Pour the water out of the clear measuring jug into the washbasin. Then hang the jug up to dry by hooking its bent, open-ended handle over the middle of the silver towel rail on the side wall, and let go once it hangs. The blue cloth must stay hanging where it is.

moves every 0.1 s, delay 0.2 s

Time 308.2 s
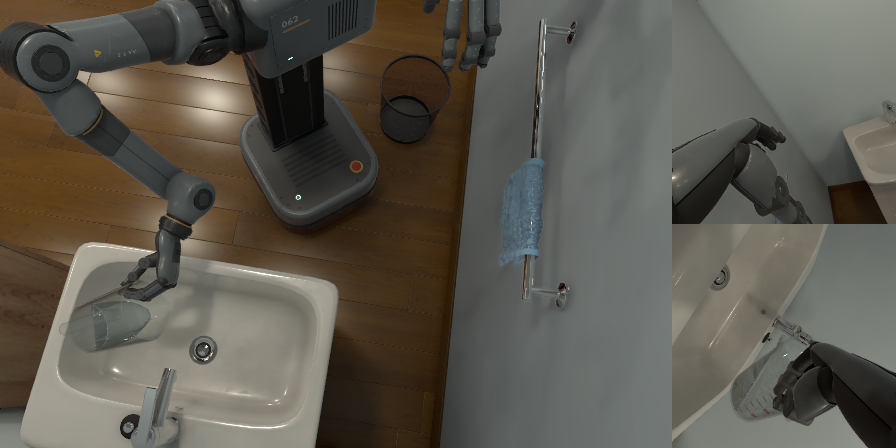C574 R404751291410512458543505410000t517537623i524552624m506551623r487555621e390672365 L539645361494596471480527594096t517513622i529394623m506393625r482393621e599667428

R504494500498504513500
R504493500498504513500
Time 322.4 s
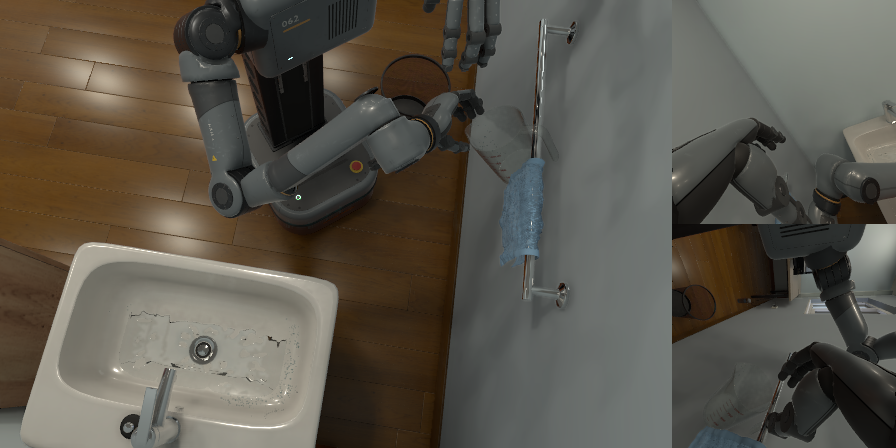C574 R564719359577564494512495599046t517515623i526578624m506578624r485578621e456738337 L539645361494596471480527594096t517513622i529394623m506393625r482393621e599667428

hold
hold
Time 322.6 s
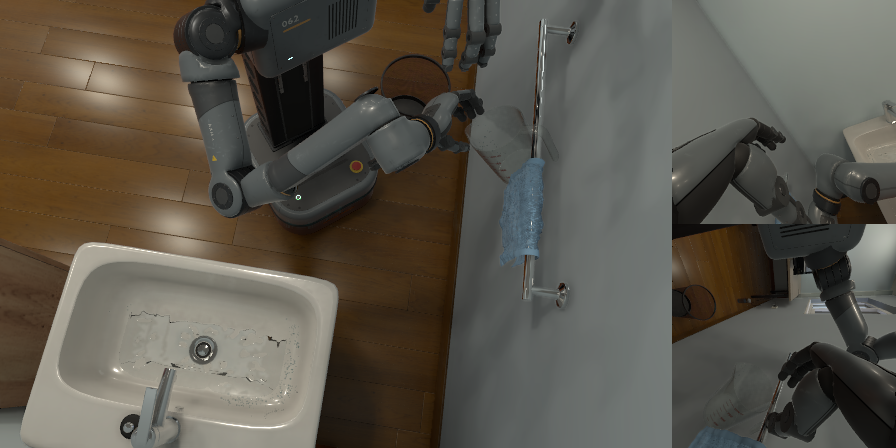C574 R564719359577564494512495599046t517515623i526578624m506578624r485578621e456738337 L539645361494596471480527594096t517513622i529394623m506393625r482393621e599667428

hold
hold
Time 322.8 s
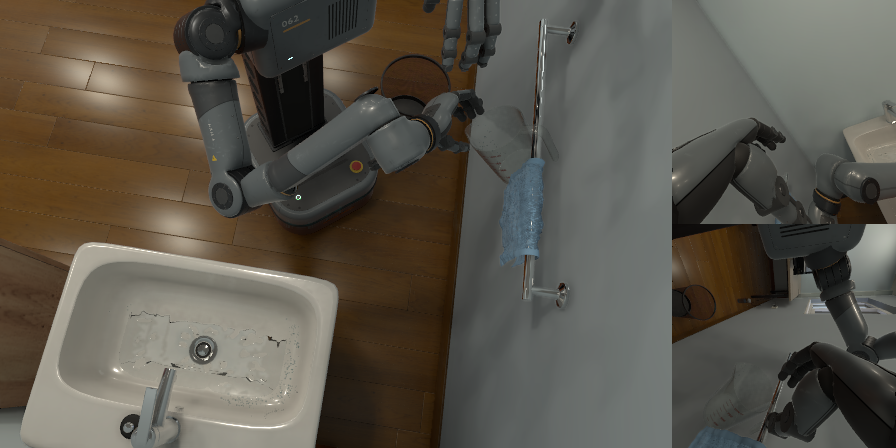C574 R564719359577564494512495599046t517515623i526578624m506578624r485578621e456738337 L539645361494596471480527594096t517513622i529394623m506393625r482393621e599667428

hold
hold
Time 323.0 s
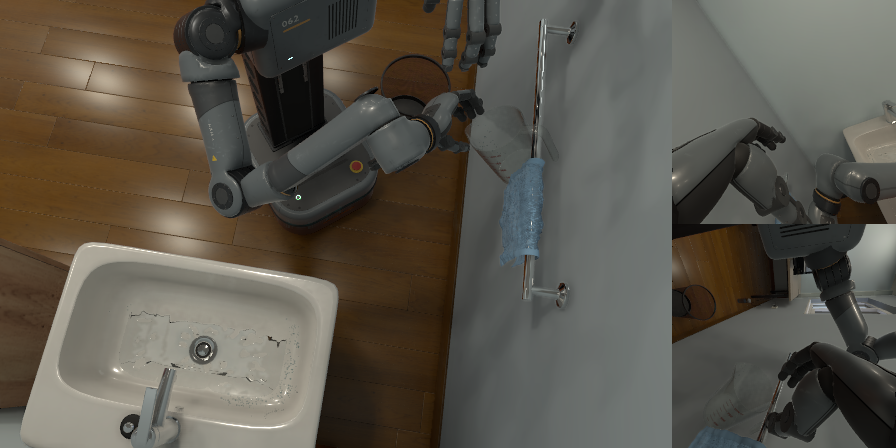C574 R564719359577564494512495599046t517515623i526578624m506578624r485578621e456738337 L539645361494596471480527594096t517513622i529394623m506393625r482393621e599667428

hold
